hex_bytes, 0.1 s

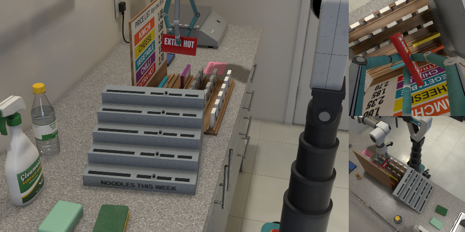R 17 483 1331, 2 100 -4, -94 0 -35, 16, tips 0 -14 200, 11 8 199, -13 8 200. Base. Camera 728, 0 49 87, 100 0 0

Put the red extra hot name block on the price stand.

81080D801800800800FDA8008008008008008008008008007BC8EE80B
